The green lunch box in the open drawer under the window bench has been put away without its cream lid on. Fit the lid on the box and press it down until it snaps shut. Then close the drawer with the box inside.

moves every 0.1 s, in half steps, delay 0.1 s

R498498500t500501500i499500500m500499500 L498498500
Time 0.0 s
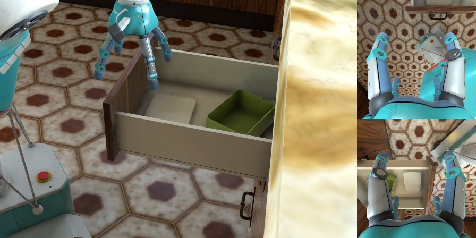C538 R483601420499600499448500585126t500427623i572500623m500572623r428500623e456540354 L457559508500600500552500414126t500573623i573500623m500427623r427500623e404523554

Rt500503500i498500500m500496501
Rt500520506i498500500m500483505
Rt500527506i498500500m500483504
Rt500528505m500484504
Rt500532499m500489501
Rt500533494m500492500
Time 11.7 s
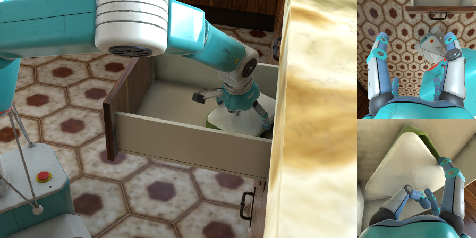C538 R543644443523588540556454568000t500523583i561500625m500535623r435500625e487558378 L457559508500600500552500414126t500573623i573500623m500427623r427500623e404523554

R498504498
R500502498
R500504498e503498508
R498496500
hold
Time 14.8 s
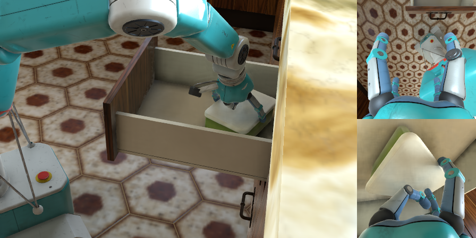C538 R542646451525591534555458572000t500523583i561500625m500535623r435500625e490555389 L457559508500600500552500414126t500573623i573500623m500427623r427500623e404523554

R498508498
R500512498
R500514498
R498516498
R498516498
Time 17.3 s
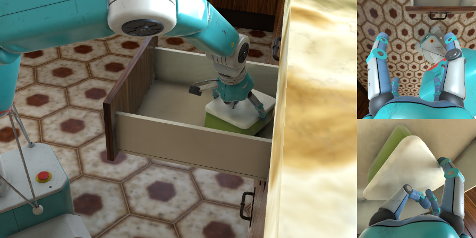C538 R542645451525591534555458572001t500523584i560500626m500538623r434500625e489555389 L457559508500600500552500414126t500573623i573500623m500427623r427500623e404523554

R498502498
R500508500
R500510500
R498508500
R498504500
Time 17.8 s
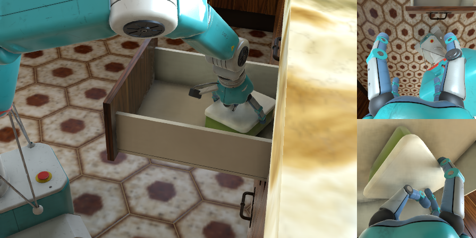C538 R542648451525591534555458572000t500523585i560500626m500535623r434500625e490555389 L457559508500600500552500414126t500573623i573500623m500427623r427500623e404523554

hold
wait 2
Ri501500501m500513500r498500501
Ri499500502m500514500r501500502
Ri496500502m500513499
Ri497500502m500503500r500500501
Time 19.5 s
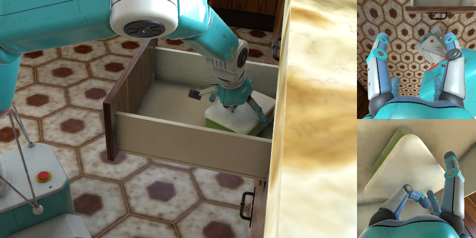C538 R542648451525591534555458572007t500523585i573500623m500544623r426500623e490556390 L457559508500600500552500414126t500573623i573500623m500427623r427500623e404523554

R476464504
R455458511
R435462516500502502500e481470481
R421456517499514510500e479470481
R415448512495530516500e479472481
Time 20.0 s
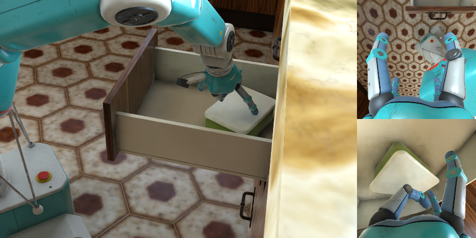C538 R533641453525591534555458572008t500523585i575500622m500544623r425500622e487549387 L457559508500600500552500414126t500573623i573500623m500427623r427500623e404523554

R414440510493538520500e479474481
R416436507493540522500e479474487
R416438507492542525500e480470497
R414438510492542525500
R411450512492542525500
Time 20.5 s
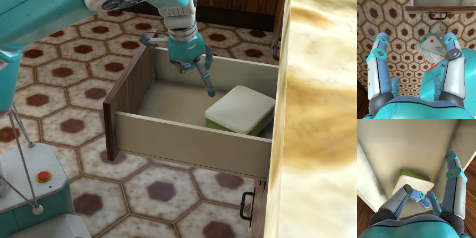C538 R510626455518596521582474551008t500523585i575500622m500545623r425500622e481542382 L457559508500600500552500414126t500573623i573500623m500427623r427500623e404523554

R407462514492544525500
R403478516492544525500e495484522
R399488519494542524500e507500522
R399494519494542524500e510500525
R399494521494542524500e510500529
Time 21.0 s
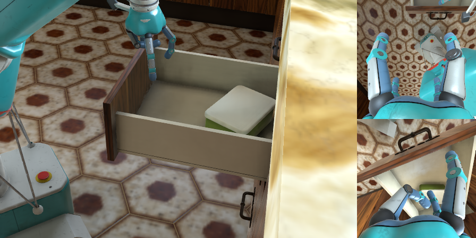C538 R485618458502600509599496515008t500523585i575500622m500545623r425500622e478536387 L457559508500600500552500414126t500573623i573500623m500427623r427500623e404523554

R399496521494542524500e512504531
R407502518494540524500e512506531
R431524515495530518500e518516531
R456548509497518510500e526528530
R480558503e534542524
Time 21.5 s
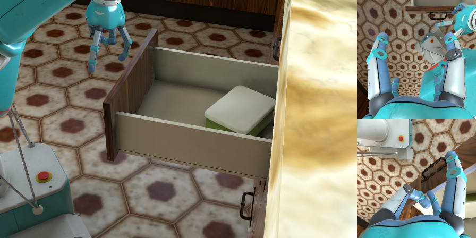C538 R460619463485599504597515480008t500523585i575500622m500545623r425500622e481537396 L457559508500600500552500414126t500573623i573500623m500427623r427500623e404523554

R492550501502502502500e533550512
R498530500e522536501
R500510500
hold
hold
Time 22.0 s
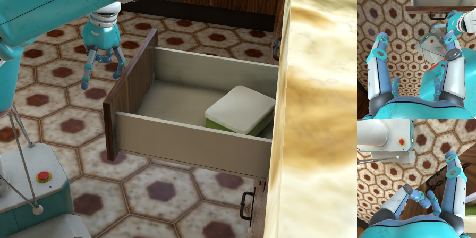C538 R458630464483598504596518476008t500523585i575500622m500545623r425500622e487546399 L457559508500600500552500414126t500573623i573500623m500427623r427500623e404523554

R522498493
R541498487
R553500483498500496500
R559502482495500492500m500507499
R569504479495502484500m500511499
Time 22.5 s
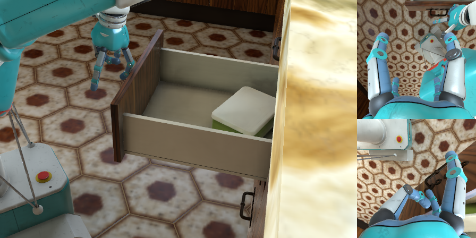C538 R464630462484599504596516477004t500523585i575500622m500541623r425500622e487547395 L457559508500600500552500414126t500573623i573500623m500427623r427500623e404523554

R579506479494502476500m500513499
R585508476492500472500m500514499e499504490
R585508476492500470500m500515499e501506492
R587508476492500468500
R587508476492500468500m500510499
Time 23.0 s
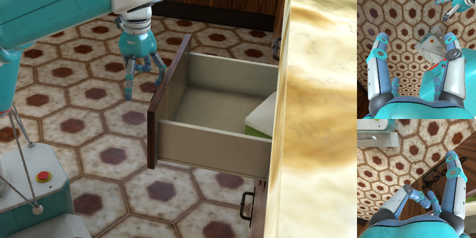C538 R485633457504600499597496476010t500523585i575500622m500547623r425500622e487548392 L457559508500600500552500414126t500573623i573500623m500427623r427500623e404523554

R587508476492500468500m500506499
R589508476492502468500m500502499
R589506476492502468500m500498499
R587508474492500468500m500497499
R587508474492500468500m500499500
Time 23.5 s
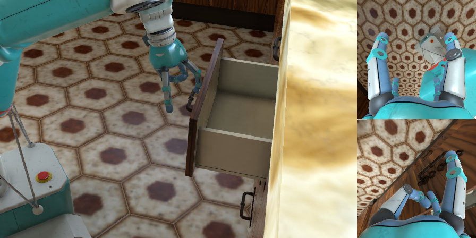C538 R508636451531595492592468477007t500523585i575500622m500544623r425500622e488548393 L457559508500600500552500414126t500573623i573500623m500427623r427500623e404523554

R587508474492500468500m500503501e509516507
R583508477492500472500m500508502
R577506477494502476500m500512501
R569502480497502484500m500516500
R563498480m500516499
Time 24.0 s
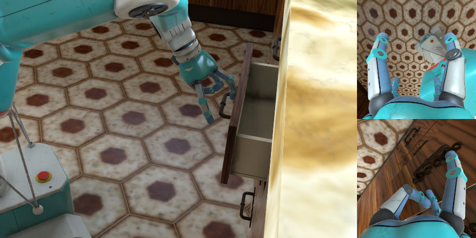C538 R529639446553584487581445480004t500523585i575500622m500541624r425500622e489551395 L457559508500600500552500414126t500573623i573500623m500427623r427500623e404523554

R559496482m500515499
R557496482m500515498
R547496485
R533496490m500512498
R518496495m500507499
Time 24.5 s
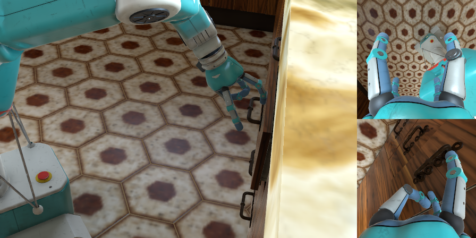C538 R544639442555582486580443480011t500523585i575500622m500548623r425500622e490553395 L457559508500600500552500414126t500573623i573500623m500427623r427500623e404523554

R508494497m500502500
Rm500497501
Rm500494502
R502496498m500491502
R504498498
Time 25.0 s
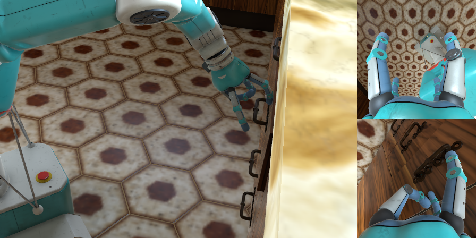C538 R546639442556582486579443480010t500523585i575500622m500547623r425500622e490553395 L457559508500600500552500414126t500573623i573500623m500427623r427500623e404523554

R508498497m500498500
R508498497m500503499
R508498497m500505499
R510498495m500510498
R510498495m500511499
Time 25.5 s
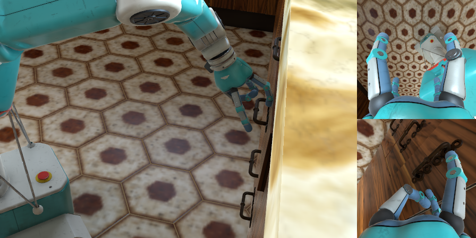C538 R548639441556582486579443480002t500523585i575500622m500539623r425500622e490554396 L457559508500600500552500414126t500573623i573500623m500427623r427500623e404523554

R508496497m500513499
R508494497m500515499
R506494498m500516499
R506496498
R508496497m500510500
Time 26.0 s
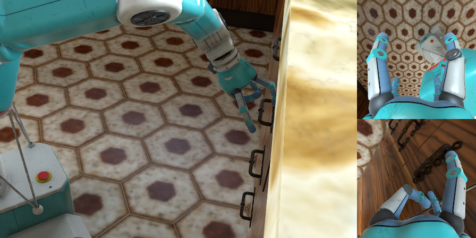C538 R550639441556582486579443480010t500523585i575500622m500547622r425500622e491554396 L457559508500600500552500414126t500573623i573500623m500427623r427500623e404523554

R508494497m500506501
R508494495m500503502
R508496495m500501502
R510498495m500501502
R510500495
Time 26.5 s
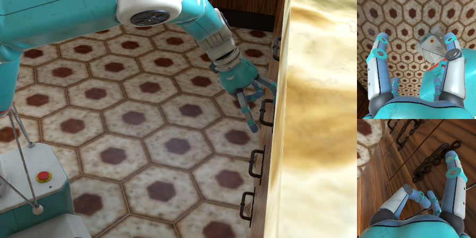C538 R551638440556582486579442480007t500523585i575500622m500544623r425500622e491554396 L457559508500600500552500414126t500573623i573500623m500427623r427500623e404523554

R510500495m500507501
R498500498m500512499
hold
R500498498m500511498
Rm500511498
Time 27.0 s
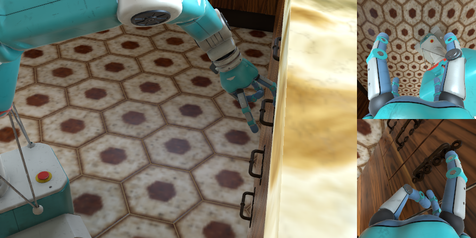C538 R551639441556582486579442480006t500523585i575500622m500543624r425500622e491554396 L457559508500600500552500414126t500573623i573500623m500427623r427500623e404523554

R502496498500500500500m500511498
Rm500512498
R494494500t500487517i473500503m500496501r527500503
R470488506t500460534i474500501m500504501r526500501
R445482514t500431535i487500499m500512501r513500499
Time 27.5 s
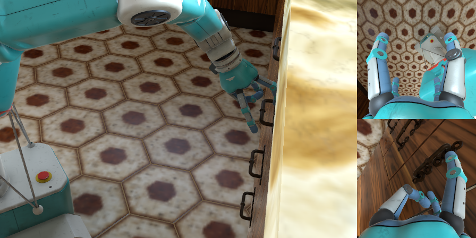C538 R550639441556582486579442480011t500522588i570500624m500546622r430500623e491554396 L457559508500600500552500414126t500573623i573500623m500427623r427500623e404523554

R427480519t500430522i509500498m500521500r491500498
R425480519t500444508i521500499m500524500r479500499
R431482519t500467500m500518499
R445484514t500481498
R468490508
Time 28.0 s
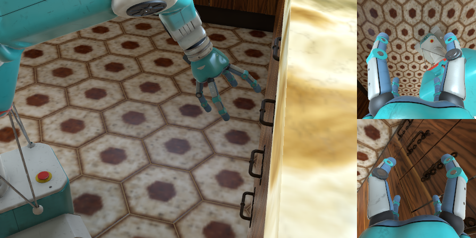C538 R533635445556582486579442480120t500436625i570500624m500570624r430500623e488549394 L457559508500600500552500414126t500573623i573500623m500427623r427500623e404523554

hold
hold
hold
hold
hold
